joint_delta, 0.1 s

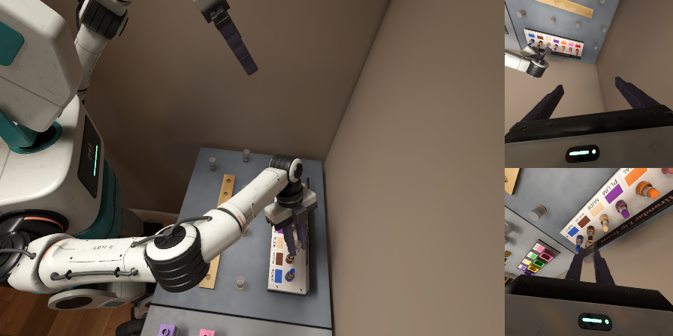R joints 109 22 -118 65 -88 89 -67, 612 -283 146, 12 -41 -91, 96 28 0, 24. L joints 139 -3 -85 35 98 -108 40, 533 39 550, 50 0 -87, 0 100 0, 128. Torso joints 317. Base. Camera 383 -514 858, 21 58 -79, 96 -28 5

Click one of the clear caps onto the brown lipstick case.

R498501499503499498503476
